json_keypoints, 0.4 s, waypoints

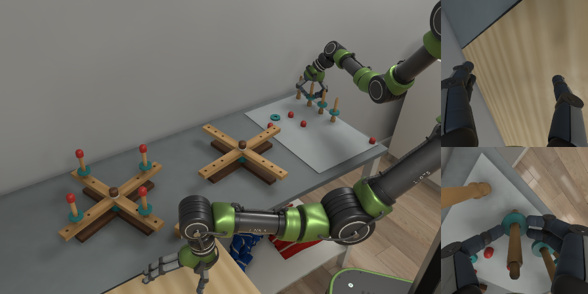R 465 -656 55, 1 -2 -100, -99 -14 -1, 31, tips 0 -23 128, 12 25 131, -12 25 131. L 673 471 136, 49 21 -85, -78 -33 -53, 126, tips 0 75 145, 12 -74 147, -12 -74 147. Base. Camera 398 1017 1033, 22 -76 -62, -96 -29 1
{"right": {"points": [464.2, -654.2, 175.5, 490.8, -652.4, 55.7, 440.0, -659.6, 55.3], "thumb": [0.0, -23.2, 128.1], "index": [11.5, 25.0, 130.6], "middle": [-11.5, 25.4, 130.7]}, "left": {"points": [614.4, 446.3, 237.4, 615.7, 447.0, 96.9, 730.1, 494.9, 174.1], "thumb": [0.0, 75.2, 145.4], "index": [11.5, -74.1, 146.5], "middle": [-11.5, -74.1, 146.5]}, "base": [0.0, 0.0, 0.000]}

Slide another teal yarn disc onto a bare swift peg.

{"right": {"points": [464.3, -653.8, 195.9, 495.6, -651.3, 76.1, 435.5, -659.9, 75.7], "thumb": [0.0, -29.1, 128.5], "index": [11.5, 30.2, 130.7], "middle": [-11.5, 30.6, 130.8]}, "left": {"points": [614.5, 446.2, 237.3, 615.8, 446.8, 96.8, 730.2, 494.7, 174.0]}, "base": [0.0, -0.1, 0.000]}
